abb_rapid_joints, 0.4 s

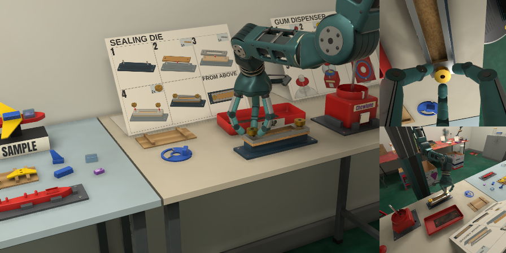R joints 15 14 74 -30 -68 -121, 466 -145 69, -4 7 -100, -39 92 8, 39, tips 0 -28 152, 24 14 152, -24 14 152. Torso joints 835. Base. Camera -125 799 517, 60 -71 -37, -77 -64 -4
MoveAbsJ [14.6,14.4,73.8,-30.2,-68.1,-121.2], vmax, fine, tool0;
g_MoveTo 39.3;
Set_thumb [0.0,-28.0,151.9];
Set_index [24.1,13.9,152.2];
Set_middle [-24.3,14.0,152.1];
Set_torso [834.7];
Set_base [0.0,0.0,0.0];

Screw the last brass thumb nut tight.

MoveAbsJ [18.0,11.1,78.3,-14.6,-56.1,-154.5], vmax, fine, tool0;
Set_thumb [0.0,-27.3,151.7];
Set_index [24.1,13.6,151.6];
Set_middle [-23.9,13.6,151.9];
